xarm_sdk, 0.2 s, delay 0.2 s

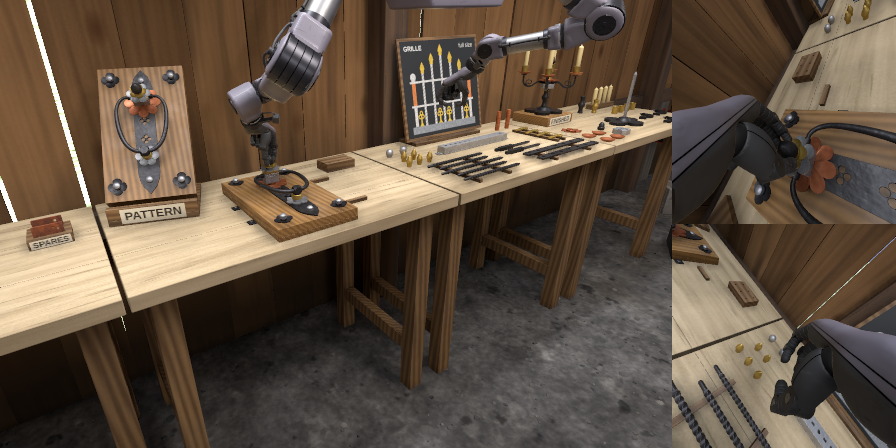R 230 -300 1032, 0 0 -100, 90 43 0, 14, tips 16 26 108, 23 66 110, 5 43 74, -11 40 66, -27 38 59. L 319 363 942, 2 -1 -100, -74 67 -2, 20, tips 14 -29 124, 22 -65 125, 5 -63 125, -12 -42 56, -27 -39 52. Base. Camera -871 847 1323, 77 -46 -43, -52 -85 -3
right.set_servo_cartesian([230.5, -299.6, 1032.5, 179.8, -0.2, 115.2])
right.set_gripper_position(122)
right.move_thumb(15.6, 26.0, 108.5)
right.move_index(22.6, 66.2, 110.1)
right.move_middle(5.0, 43.3, 74.1)
right.move_ring(-11.3, 39.9, 65.6)
right.move_little(-27.1, 37.7, 59.3)
left.set_servo_cartesian([318.7, 363.5, 942.0, -178.9, 0.6, -132.1])
left.set_gripper_position(175)
left.move_thumb(14.3, -29.2, 124.0)
left.move_index(22.1, -65.2, 125.3)
left.move_middle(5.0, -62.6, 124.8)
left.move_ring(-11.7, -41.9, 56.2)
left.move_little(-27.5, -38.9, 51.5)
base.move(0.0, 0.0, 0.0)

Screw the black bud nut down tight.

right.set_servo_cartesian([229.8, -300.4, 1032.6, 179.9, -0.1, 115.2])
right.move_thumb(15.5, 25.6, 108.2)
right.move_index(23.1, 66.2, 110.1)
right.move_middle(5.0, 43.3, 74.2)
right.move_ring(-11.5, 39.9, 65.7)
left.set_servo_cartesian([316.3, 362.8, 942.2, -178.6, -0.1, -183.0])
left.set_gripper_position(45)
left.move_thumb(16.7, -49.8, 117.1)
left.move_index(21.1, -53.4, 122.3)
left.move_middle(5.0, -53.6, 121.1)
left.move_ring(-11.7, -43.1, 55.9)
left.move_little(-27.5, -40.0, 51.2)
base.move(-0.1, 0.0, 0.0)
